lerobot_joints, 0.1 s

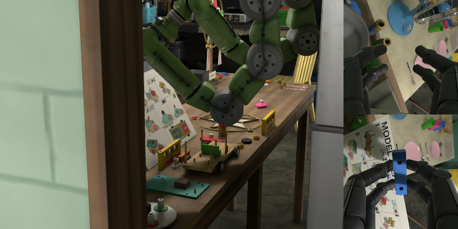R joints -27 -14 66 89 41 -119 70, 537 32 357, 61 33 -72, 78 -15 60, 13, tips 18 -16 146, 18 14 146, -18 15 145, -18 -15 146. L joints 16 -6 30 109 145 107 -64, 573 335 263, 67 21 -71, 73 -31 60, 45, tips 18 30 147, 18 -30 147, -18 -30 147, -18 30 147. Torso joints 777. Base. Camera -346 1703 677, 40 -87 -27, -91 -42 -1
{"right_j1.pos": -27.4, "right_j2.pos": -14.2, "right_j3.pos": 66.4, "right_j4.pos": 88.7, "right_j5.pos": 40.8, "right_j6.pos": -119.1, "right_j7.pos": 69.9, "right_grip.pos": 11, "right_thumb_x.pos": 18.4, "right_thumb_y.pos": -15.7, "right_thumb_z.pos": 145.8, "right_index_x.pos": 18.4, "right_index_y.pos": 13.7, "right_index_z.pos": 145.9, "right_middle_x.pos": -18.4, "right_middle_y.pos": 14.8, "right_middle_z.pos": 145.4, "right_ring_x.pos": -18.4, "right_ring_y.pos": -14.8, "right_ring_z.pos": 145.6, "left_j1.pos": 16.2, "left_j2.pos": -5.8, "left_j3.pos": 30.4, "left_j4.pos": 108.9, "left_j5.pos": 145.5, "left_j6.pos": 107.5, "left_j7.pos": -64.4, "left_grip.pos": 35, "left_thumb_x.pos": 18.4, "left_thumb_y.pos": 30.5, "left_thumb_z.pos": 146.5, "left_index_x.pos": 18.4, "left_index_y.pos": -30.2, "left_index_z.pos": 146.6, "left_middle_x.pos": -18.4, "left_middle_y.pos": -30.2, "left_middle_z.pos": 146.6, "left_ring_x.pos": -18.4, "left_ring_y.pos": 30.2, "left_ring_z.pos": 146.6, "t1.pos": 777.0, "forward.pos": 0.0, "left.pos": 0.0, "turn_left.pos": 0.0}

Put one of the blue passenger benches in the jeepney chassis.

{"right_j1.pos": -27.0, "right_j2.pos": -14.2, "right_j3.pos": 66.3, "right_j4.pos": 88.6, "right_j5.pos": 41.0, "right_j6.pos": -119.0, "right_j7.pos": 69.7, "right_grip.pos": 0, "right_thumb_x.pos": 18.4, "right_thumb_y.pos": 7.9, "right_thumb_z.pos": 134.4, "right_index_x.pos": 18.4, "right_index_y.pos": -21.2, "right_index_z.pos": 124.9, "right_middle_x.pos": -18.4, "right_middle_y.pos": -16.2, "right_middle_z.pos": 128.4, "right_ring_x.pos": -18.4, "right_ring_y.pos": 17.2, "right_ring_z.pos": 128.6, "left_j1.pos": 15.9, "left_j2.pos": -5.7, "left_j3.pos": 30.4, "left_j4.pos": 108.8, "left_j5.pos": 145.3, "left_j6.pos": 107.5, "left_j7.pos": -64.2, "left_grip.pos": 35, "left_thumb_x.pos": 18.4, "left_thumb_y.pos": 30.4, "left_thumb_z.pos": 145.8, "left_index_x.pos": 18.4, "left_index_y.pos": -30.5, "left_index_z.pos": 146.7, "left_middle_x.pos": -18.4, "left_middle_y.pos": -30.5, "left_middle_z.pos": 146.7, "left_ring_x.pos": -18.4, "left_ring_y.pos": 30.6, "left_ring_z.pos": 146.6, "t1.pos": 777.0, "forward.pos": -22.3, "left.pos": 46.2, "turn_left.pos": 0.1}
